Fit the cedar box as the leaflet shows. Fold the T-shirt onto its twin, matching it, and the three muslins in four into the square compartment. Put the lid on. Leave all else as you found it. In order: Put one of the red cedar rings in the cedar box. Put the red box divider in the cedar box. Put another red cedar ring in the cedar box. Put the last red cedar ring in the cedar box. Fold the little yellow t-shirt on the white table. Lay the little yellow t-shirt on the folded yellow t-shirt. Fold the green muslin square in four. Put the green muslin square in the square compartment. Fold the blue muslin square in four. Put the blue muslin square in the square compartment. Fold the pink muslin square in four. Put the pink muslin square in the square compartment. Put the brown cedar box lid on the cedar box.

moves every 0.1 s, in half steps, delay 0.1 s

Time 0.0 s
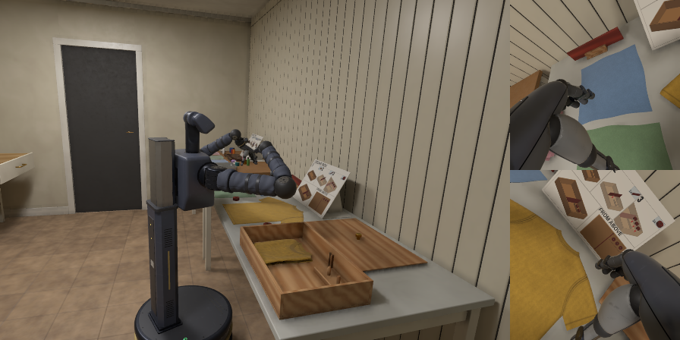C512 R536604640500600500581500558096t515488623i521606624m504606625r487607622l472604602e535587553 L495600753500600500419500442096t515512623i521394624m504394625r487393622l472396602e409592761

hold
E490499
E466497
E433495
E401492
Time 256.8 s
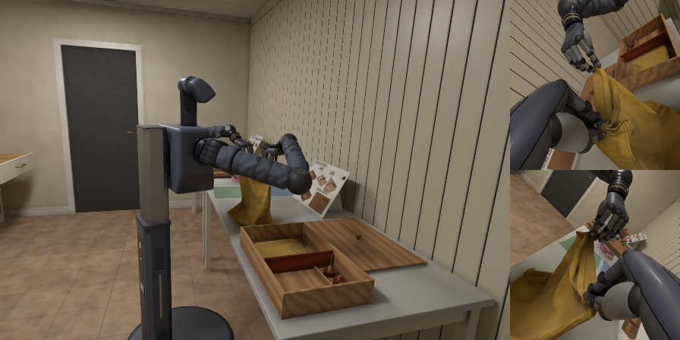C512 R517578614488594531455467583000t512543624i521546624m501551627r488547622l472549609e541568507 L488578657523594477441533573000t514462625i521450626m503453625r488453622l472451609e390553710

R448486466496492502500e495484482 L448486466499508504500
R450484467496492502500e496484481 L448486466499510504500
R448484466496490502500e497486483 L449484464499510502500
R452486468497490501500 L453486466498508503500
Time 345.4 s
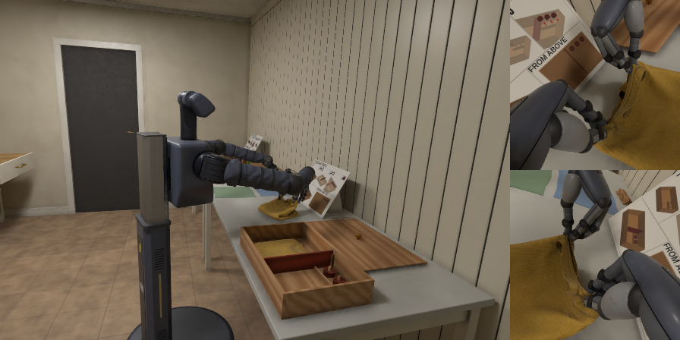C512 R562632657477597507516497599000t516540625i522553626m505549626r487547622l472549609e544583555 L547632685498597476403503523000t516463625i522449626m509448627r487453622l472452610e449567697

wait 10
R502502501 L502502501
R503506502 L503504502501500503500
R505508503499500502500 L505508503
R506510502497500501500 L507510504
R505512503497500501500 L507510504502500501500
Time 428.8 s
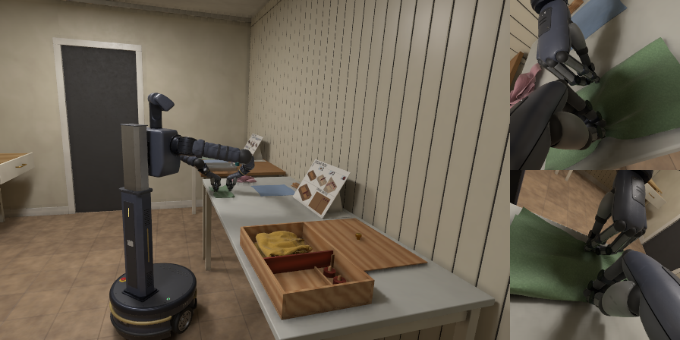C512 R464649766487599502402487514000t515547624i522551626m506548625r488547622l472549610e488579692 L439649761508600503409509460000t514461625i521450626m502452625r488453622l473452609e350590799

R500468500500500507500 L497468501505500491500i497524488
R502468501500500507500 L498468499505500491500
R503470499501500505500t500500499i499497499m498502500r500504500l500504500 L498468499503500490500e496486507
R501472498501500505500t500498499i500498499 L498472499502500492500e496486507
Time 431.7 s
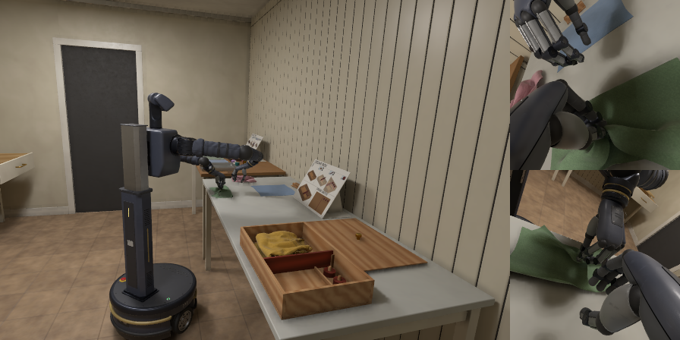C512 R478633765485599502402485514033t515523624i521571625m504571626r488572621l472574609e489573691 L447649763506600502409506460000t514460625i522450626m502452625r488453622l473452609e352597795

R509496501 L500512500499500502500e496522491
R504498500 L498508499e499514495
Le498504499
hold
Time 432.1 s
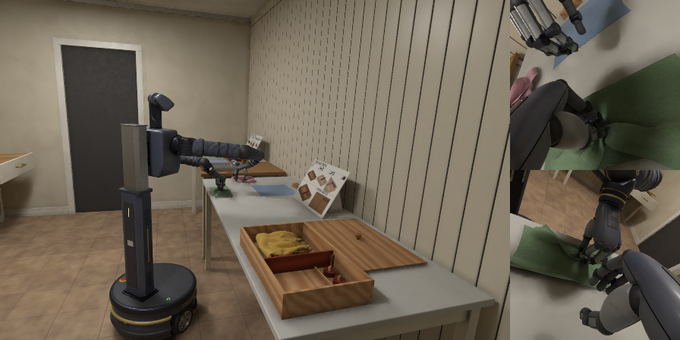C512 R480633765486599502402486514033t515523624i521571625m504571626r488572621l472574609e489572692 L447651763505600502409505460000t514460625i522450626m502452625r488453621l473452609e352600793

hold
hold
Lt505467483i497518491m502505496r499496501l499496500
Lt503488494i499499499m501494499r498488501l498490501
Lt502511499i499486500m501485501r498481501l498477501
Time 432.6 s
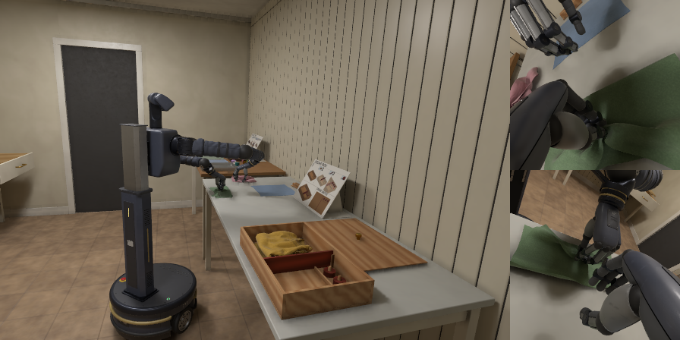C512 R480633765486599502402486514033t515523624i521571625m504571626r488572621l472574609e489572692 L447651763505600502409505460000t514459624i522448626m503450624r487449622l472448610e352600793

Lt501517500i499482500m500481501r500480501l500483500
Lt501521501i499482499m502484501r501489499
Lt500511500i500491499m501492500r501495499l502496499
Lt500503500i500498500
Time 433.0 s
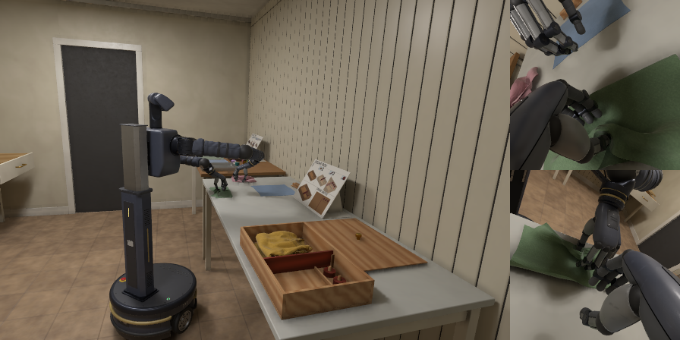C512 R480633765486599502402486514033t515523624i521571625m504571626r488572621l472574609e489572692 L447651763505600502409505460032t515477624i521429625m504431625r487431622l472430610e352600793

Lt500499500
hold
Li500501500
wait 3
L497490501
L494480503500502500500
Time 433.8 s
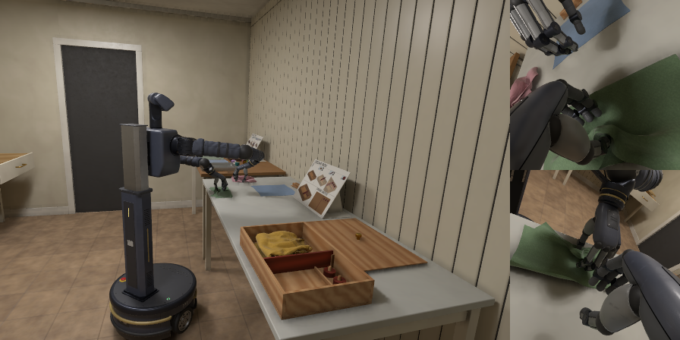C512 R480633765486599502402486514033t515523624i521571625m504571626r488572621l472574609e489572692 L447651763505600502409505460031t515476624i521430625m504430625r487431622l473429610e352600794

L490470506500504500500
L487462506500504500500
L484456511502506501500
L479456516500508500500
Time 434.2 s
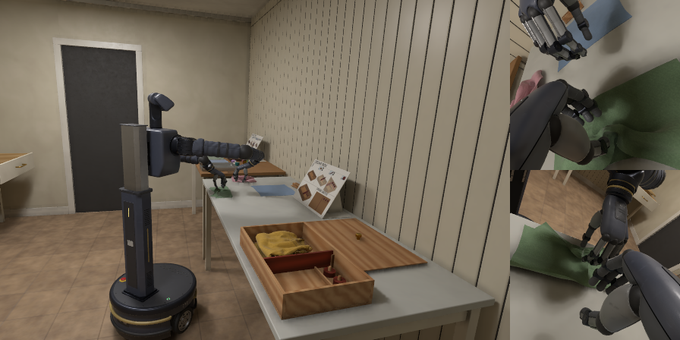C512 R480633765486599502402486514033t515523624i521571625m504571626r488572621l472574609e489572692 L445643764505600502408505462031t515476624i521430625m504430625r487431622l473429610e349596797

L472462528500510500500
L465470535499512502500
L463474543499512502500
L460478548500512500500e443476534
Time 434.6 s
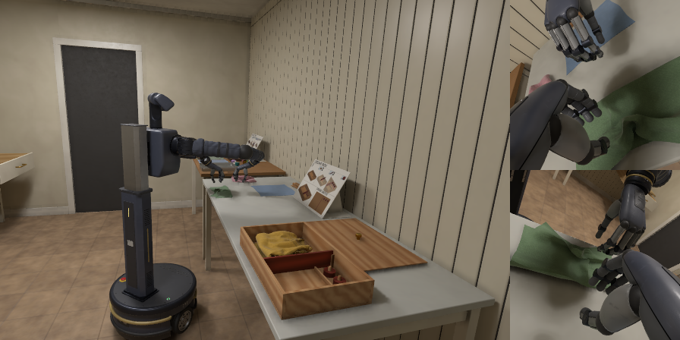C512 R480633765486599502402486514033t515523624i521571625m504571626r488572621l472574609e489572692 L439636769505600502405505469031t515476624i521430625m504430625r487431622l473429610e343592802

L459480550500512500500e440474532
L459482546500512500500
L469486537500510500500
L478490526500508500500
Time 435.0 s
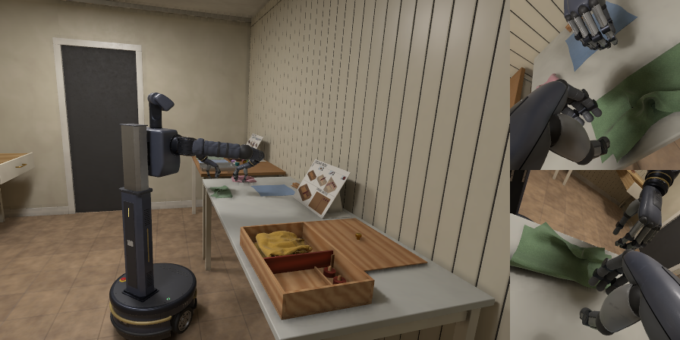C512 R480633765486599502402486514033t515523624i521571625m504571626r488572621l472574609e489572692 L429631781505600501402505478031t515476624i521430625m504430625r487431622l473429610e328587809

L490494513
hold
hold
hold
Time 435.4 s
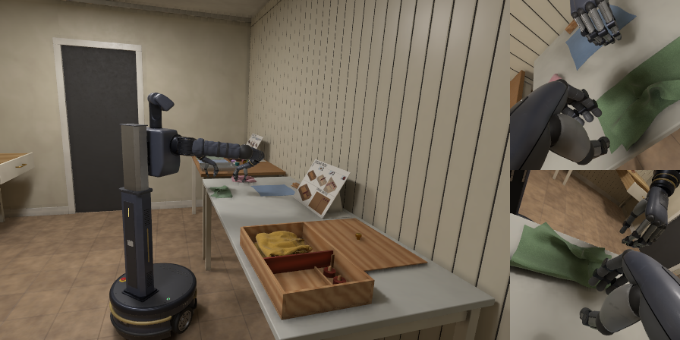C512 R480633765486599502402486514033t515523624i521571625m504571626r488572621l472574609e489572692 L428630784505600501402505481031t515476624i521430625m504430625r487431622l473429610e326586810

B499500499
B493500489
B483500472
R500496491 B475501458
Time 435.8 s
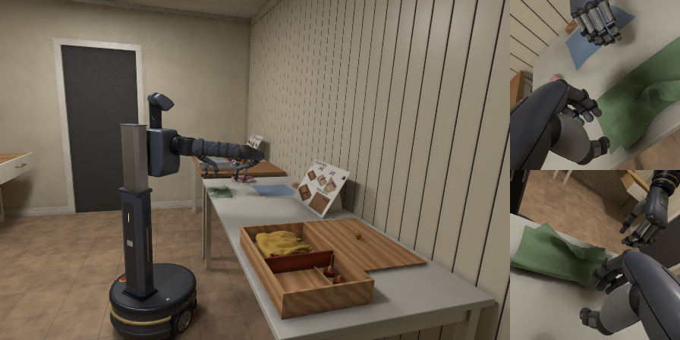C512 R480633761486599502402486516033t515523624i521571625m504571626r488572621l472574609e487572684 L429631781505600501402505483031t515476624i521430625m504430625r487431622l473429610e329586808

L499496488 B473501454
B477501464
B488500482
R497504512 L499504513
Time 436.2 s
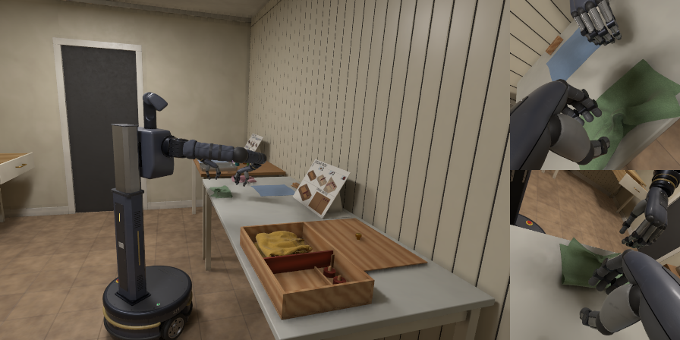C512 R483632733487599504405486528034t515523624i521571625m504571626r488572621l472574609e481572660 L433630759505600501400505495031t515476624i521430625m504430625r487431622l473428610e338586801

hold
hold
hold
L498496495500500500500
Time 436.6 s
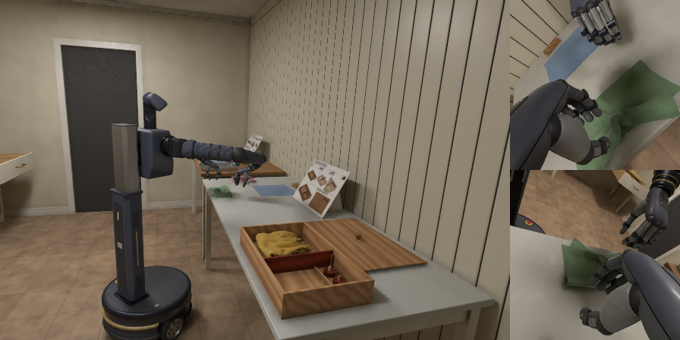C512 R482633736487599503405486528034t515523624i521571625m504571626r488572621l472574609e481572661 L434631762505600500400505495031t515476624i521430625m504430625r487431622l473428610e337586802

R500498500
hold
hold
hold
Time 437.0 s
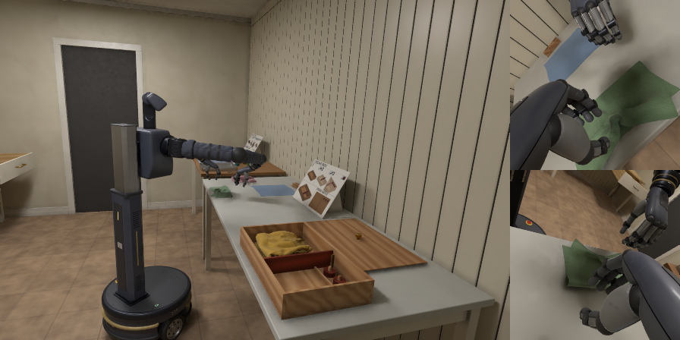C512 R482633735487599504405486528034t515523624i521571625m504571626r488572621l472574609e481572661 L433630761505600500400505495031t515476624i521430625m504430625r487431622l473428610e337586802

R492500499500506500500t500502500i500498500m500498500r500498500l500498500 L497502503r500499500l500499500
R483500499499514497500t500504499i500499500m500498499 L496506509500498500500
R472500499497524497500t501511498i500495499m500496499r500498500l500498500 L493508517
R466500499497530497500t500502500i500499500m500499500 L490510520499498502500
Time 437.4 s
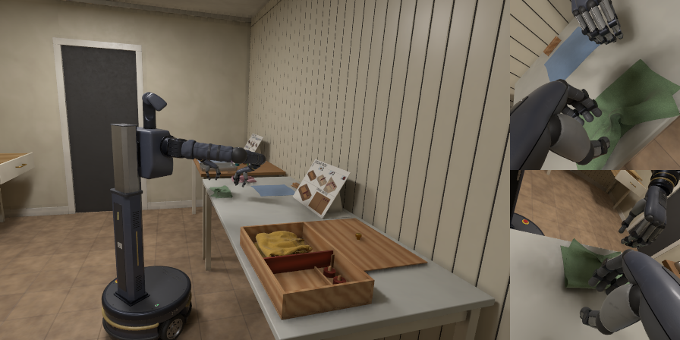C512 R480633735488599504407488535029t515525624i521570625m504570625r488570621l472572609e481572656 L433631763505600500400505494031t515476624i521430625m504430625r487430622l473428610e335587802

R462502497497532497500t500507499i500497500m500498500 L489512521
R461502499497532497500t499495501i500501501m500501500 L491512522499496502500
R461500499497532497500 L491512522
R461500499497532497500 L491512522502498501500
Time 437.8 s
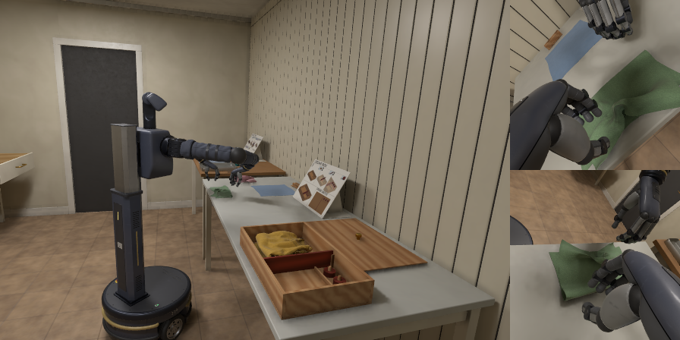C512 R472633735492600503418491557024t515529624i521568625m504568625r488570621l472572609e480570647 L431634767504600500400504492031t515476624i521430625m504430625r487430622l473428610e332588803

R461500499497532497500 L489512521502498501500
R463502500497532497500 L490512520499496502500
R463502500497532497500 L492512520
R461502499497532497500e496486479 L491512522499498502500
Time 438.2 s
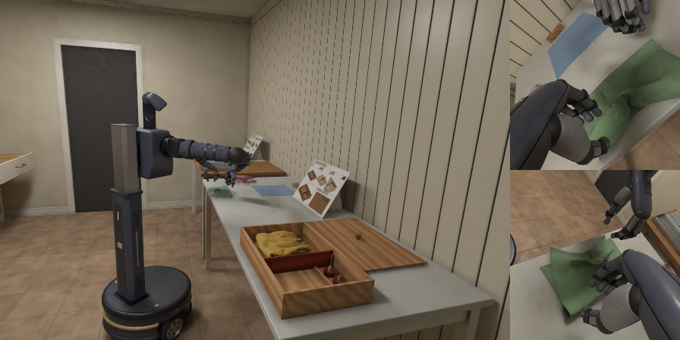C512 R465634735495600502432495573028t515525624i521569626m504569625r488570621l472572609e479569642 L429636772503600500401503490031t515476624i521430625m504430625r487430622l473428610e330588803

R462502497499532497500 L491512522501496503500
R461502499499532497500 L491512522
R463506500497532497500 L490512520500498500500
R462508502496532498500 L491514518500498500500
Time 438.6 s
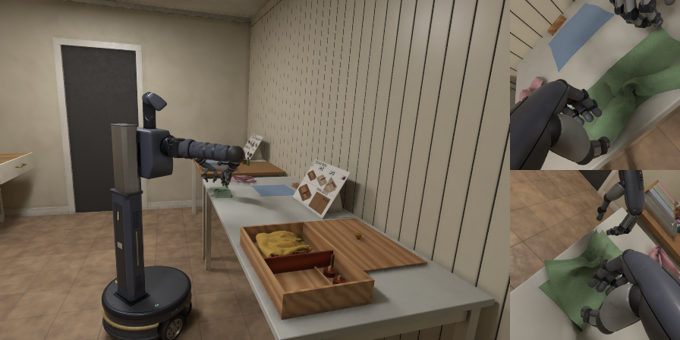C512 R455634734499600501455498589028t515525624i521569626m504569625r488570621l472572609e478567637 L426639777502600500401502488031t515476624i521430625m504430625r487430622l473428610e326589804

R462510502498532499500 L494516515
R461514501500532500500 L495516513499498502500
R462518502500532500500 L496516509
R462520502500532500500 L498518506
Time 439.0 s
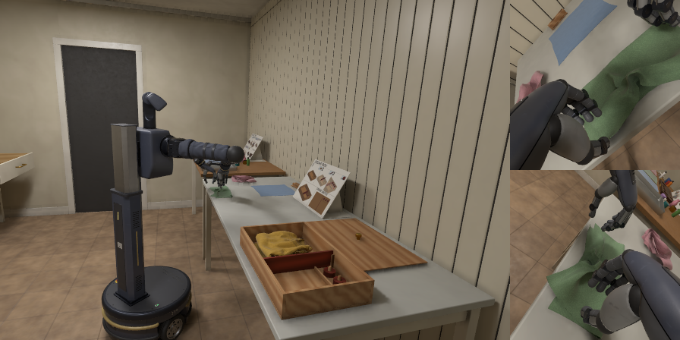C512 R447637735500600500477500597028t515525624i521569626m504569625r488570621l472572609e478569639 L425643780501600500401501486031t515476624i521430625m504430625r487430622l473428610e324590804

R464520503501532498500 L498518504
R466522503501532498500 L499516502
R472526504502526501500e505518530 L500516500
R480530502502518501500e504520523 L500516500
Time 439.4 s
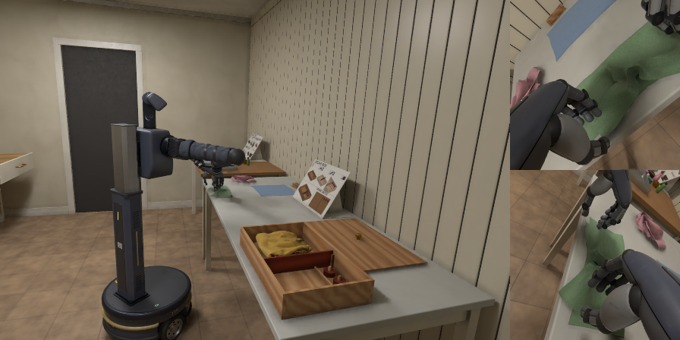C512 R439642735500600501501499600028t515525624i521569626m504569625r488570621l472572609e479573644 L425647781501600500401501486031t515476624i521430625m504430625r487430622l473428610e324592803

R488530502e502518516 L500516500
R496528500500504500500 L500514500
R498526499 L500514500
R500526500 L500514500e503500499
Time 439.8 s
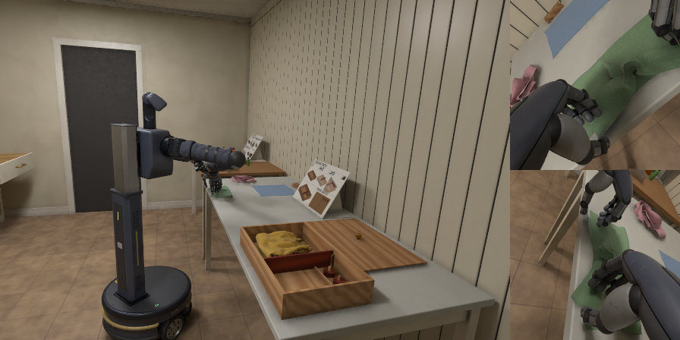C512 R437648736500600501507499600028t515525624i521569626m504569625r488570621l472572609e480576647 L425650781501600500401501486031t515476624i521430625m504430625r487430622l473428610e324594803

R502520501 L500512500
R501512498 L500508500
R500506500
R500502500 Li500499500
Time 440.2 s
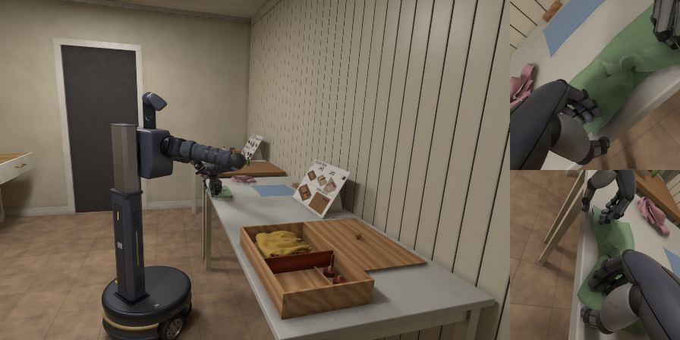C512 R437652735500600501507499600028t515525624i521569626m504569625r488570621l472572609e479578648 L425652781501600500401501487030t515476624i521431625m504431625r487430622l473428610e324594803

hold
Lm500499501
R500502500t500504500i500496500m500497501r500496500l500496500 Lt500497500i500503500m500503500r500504500l500503500
R499502502i500495500m500496501l500495500 L502504501t500496500i500504500m500504500r500505500l500504500
R500502504t500504500i500494500m500496500r500495500l500495500 L504504500t500496500i500504500m500505500r500505500l500505500
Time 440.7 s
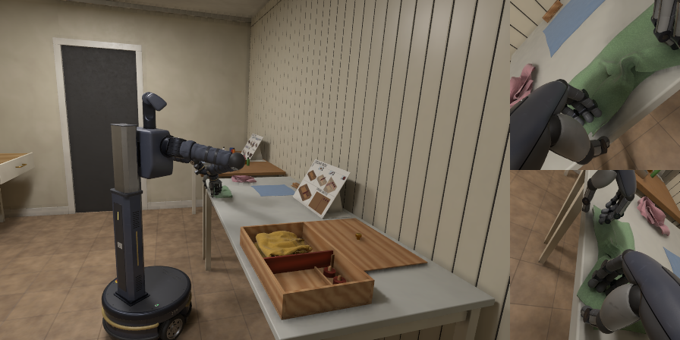C512 R437652736500600501507499600025t515527624i521567626m504568625r488567621l472570609e479578648 L425652781501600500401501486028t515474624i521432625m504432625r487432622l473429610e324594803

R501502507t500504500i500494500m500495500r500495500l500494500 L506504500t500496500i500504500m500504500r500505500l500505500
R501502507i500494500m500495500l500494500 L506504500t500497500i500504500m500504500r500505500l500505500
R501502507500500500500t500504500i500494500m500496500r500495500l501494500 L504502500500500500500t500497500i500504500m500504500r500505500l500506500
Rt500504500i500494500m500495500r500495500l501494500 L504502500t500497500i500504500m500504500r500505500l500506500
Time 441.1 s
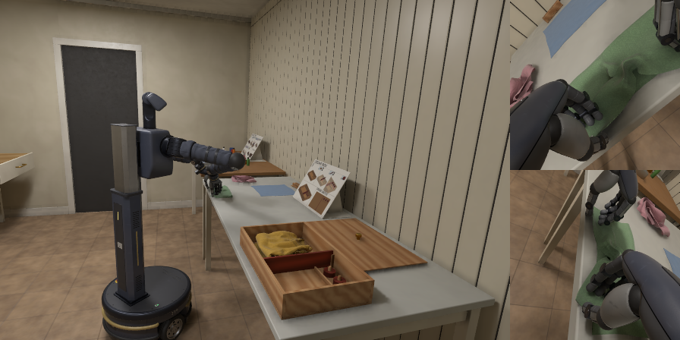C512 R437652737500600501507499600014t515531624i521560626m504561625r488562621l472562609e480578649 L426652781501600500401501486018t515470624i521437625m504438625r487438622l473436610e325594802

R500502504t500504500i500494499m500496500r500495500l500494500 L506504500t500497500i500504500m500504500r500506500l500506500
R500502506500500500500t500504500i500493499m500496500r500495500l500495500 L506504500t500496500i500504500m500504500r501506500l500506500
R500502504502500501500t500505500i500494500m500495500r500495500l500494500 L504502502500500500500t500496500i500504500m500504500r501506500l500506500
R501502503t500505500i500496500r500495500l500494500 L504502502t500496500i500503500r500506500l500506500
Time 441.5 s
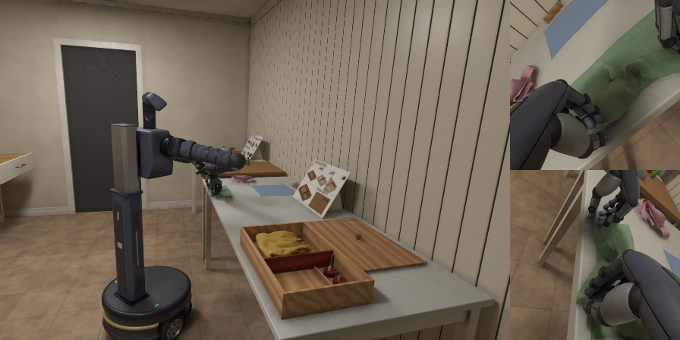C512 R437652738500600502507498600002t515536625i521551625m504555625r488555622l472554610e480579650 L428652781502600500401502486007t515465624i521443625m504443625r488446622l472444610e326595802

Rt500505500i500495499m500496500r500495500l500495500 Lt500496500i500504500m500504500r500506500l500506500
Rt500506500m500496500r500495500 Lt500496500i500504500m500504501r500505500l500505499
Rt500507500m500496500r500495500 Lt499495500i500504500
Rt500508499m500495500 Lt499495500i500505500m500504500
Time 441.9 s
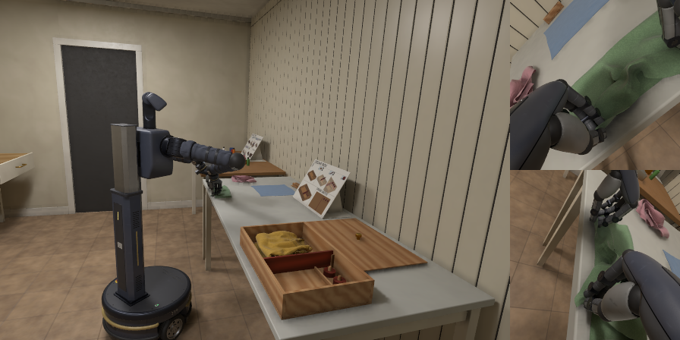C512 R437652738500600502507498600000t514539625i521549625m504551625r488549622l472550610e480579650 L428652781502600500401502486001t516462625i521446625m504447625r488452622l472451609e327595802

Rm499500500 Lt499494500i500505500m500505500
Rt502518493i499491497m500496498 L500504500500500500500t500492499i500506498m500506499
Rt504531485i498484492m501493495 Lt500488496i500507497m500503498
Rt506539478i497479489m501490494 Lt502473489i499514494m501507496
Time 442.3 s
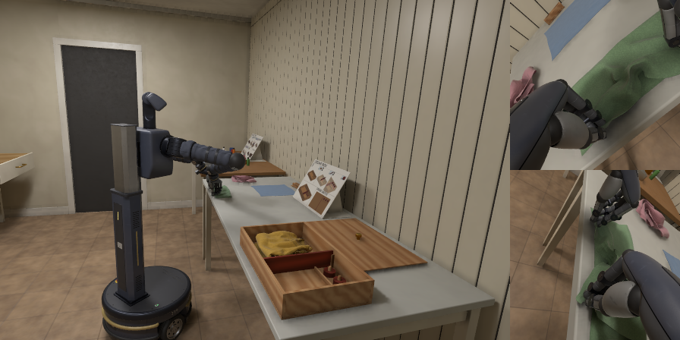C512 R437652738500600502507498600000t513545624i522548625m504550625r488547622l472549610e480579650 L428652781502600500401502486000t515462626i521448626m503450626r488453622l472451609e327595802

Lt504461480i497521490m501510494
Rt508534480 Lt505460477i496523489m501511494
Lt505463479
hold
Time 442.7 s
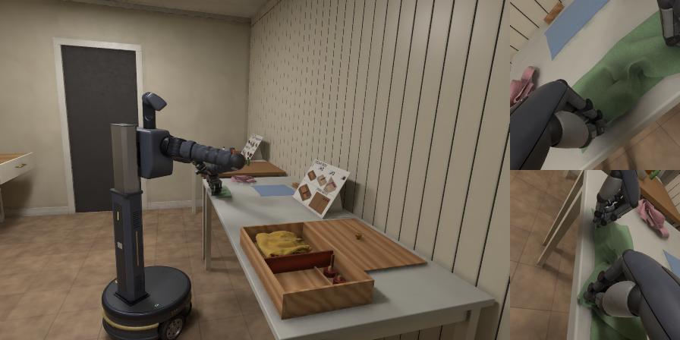C512 R437652738500600502507498600000t512549622i521547624m502550625r488547622l472549610e480579650 L428652781502600500401502486000t515454623i523448626m502453624r488453622l472451609e326595802

Rt508531482
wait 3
R504498502500498500500 L501500503
R506494500498496499500 L503496503
R509490499498496499500 L505490504501502503500
R509484499500494500500 L505484504501504503500
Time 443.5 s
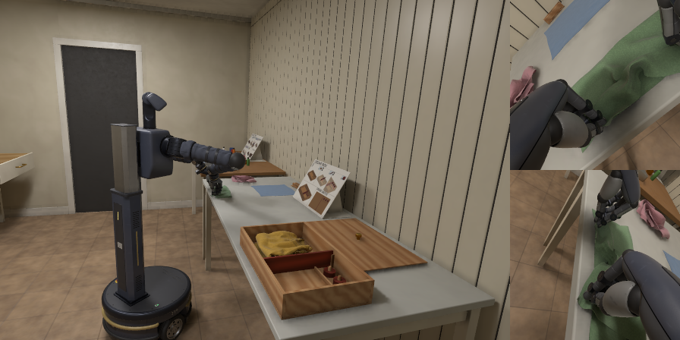C512 R438652738500600502505498600000t512550622i521547624m502551625r488547622l472549610e480578650 L428652782502600500401502486000t514452623i523447626m502453624r488453622l472451609e327594802

R510482497497492501500 L505482504499504502500t506469481
R510482497497492501500 L505482504
R507488499498494499500 L503486503500502500500
R504492500500496500500 L504492502
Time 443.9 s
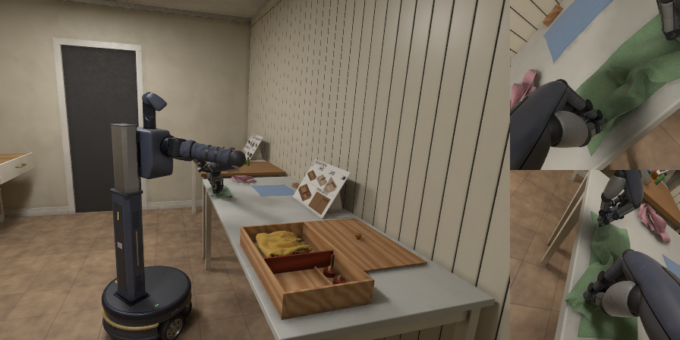C512 R440648738500600500500500600000t512550622i521547624m502551625r488547622l472549610e480574647 L430648783500600500401500489000t514451623i523447626m502453624r488453622l472451609e328591803

R502496501500498500500t504501499i499500499m502498499r500504500l500503500 L502496501
Rt503499500i500501501m502499500
R500500500t502500499i501500500m501498500l500503500
Rt502504498
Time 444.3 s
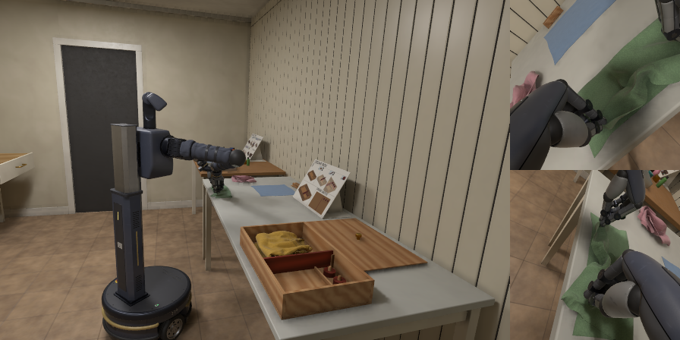C512 R441647738500600500498500600000t512546623i521550625m503552626r488550622l472552609e480574647 L430647783500600500401500489000t514451623i523447626m502453624r488453622l472451609e328591803

Rt501499499i501500500m500499499
hold
Rt501500499
R500500500500502500500i501501500r500501500
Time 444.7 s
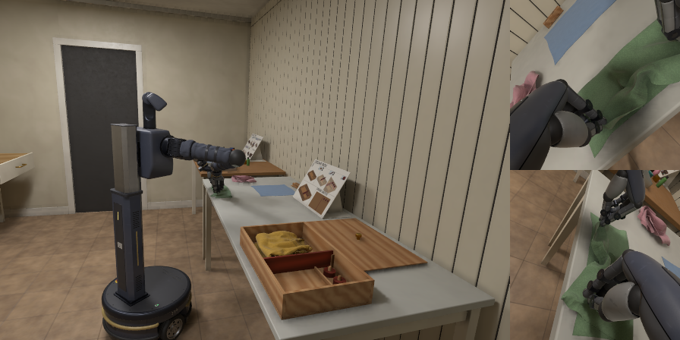C512 R441647738500600500498500600000t513545622i523549625m503551625r488551622l472553609e480574647 L430647783500600500401501489000t514451623i523447626m502453624r488453622l472451609e328591803

R498500499500508500500t500494501i501506502m499506501r500506501l499506500
R496498498500516500500t500483501i501515502m499511501r500511500l499514501
R494498498500524500500t500477501i500520501m498518501r500519500l500518500
R493500497500530500500i500516500m501516500
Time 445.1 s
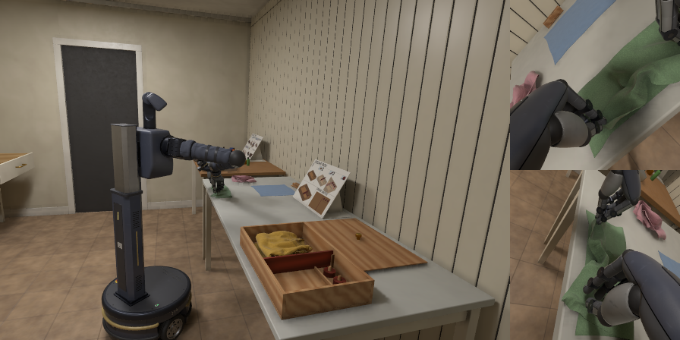C512 R440647738500600500507500600009t513535623i524559627m502559626r488559622l471562610e480575647 L430647783500600500401500489000t514451623i523447626m502453624r488453622l472451609e328591803

R493500497500534500500i499510499l501507499
R493498497500534500500t501497501i498503499l501504499
R493498497500534500500m501500500e502512527
R493498497500532500500
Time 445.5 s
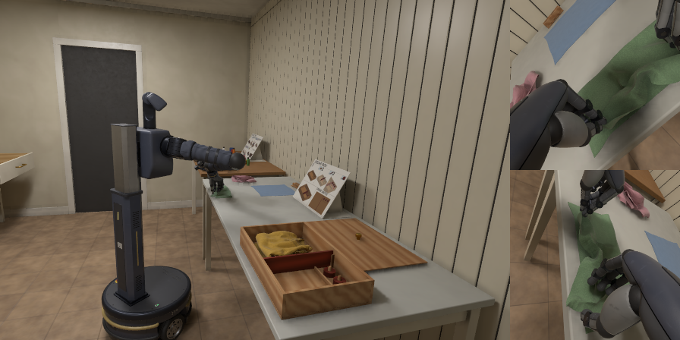C512 R439647737500600500532500595036t513521624i522572626m503572626r488571622l472573609e480579651 L430647783500600500401500489000t514451623i523447626m502453624r488453622l472451609e328591803

R494498498500532500500t501501500
R493500497500534500500t501501500i499500499m500500499
R493502497500534500500
R493502497500532500500
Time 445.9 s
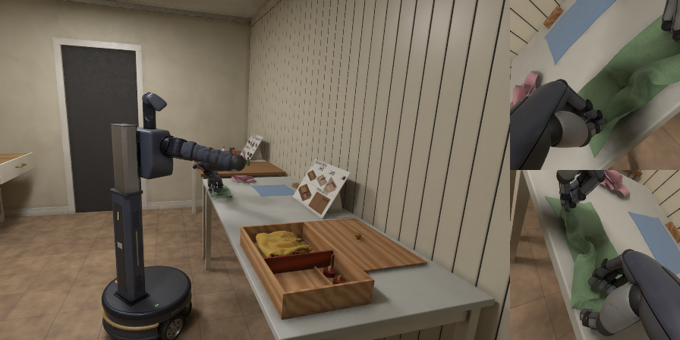C512 R437647736500600501555500583035t514522624i521571625m504571625r488571622l473574609e480582657 L430647783500600500401500489000t514451623i523447626m502453624r488453622l472451609e328591803

R494502498498532499500
R493506497498532499500e493520543
R493510497501532498500e492522542
R494516498502528496500e490526535
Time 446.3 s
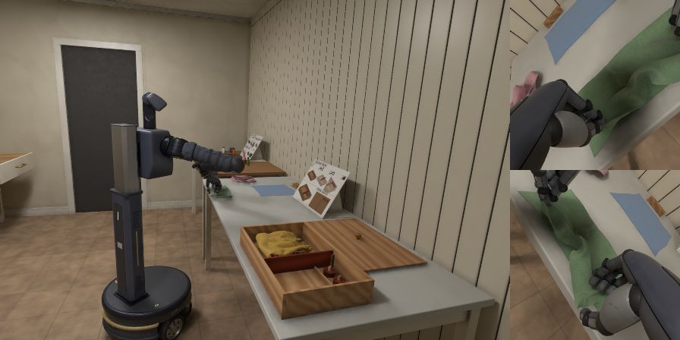C512 R436648736500600501576499564034t515522624i521572625m504572625r488571622l473574609e478588668 L430647783500600500401500489000t514451623i523447626m502453624r488453622l472451609e328591803

R496520498501522498500
R496520498501514498500
R496516498501510498500
R498512499501506498500
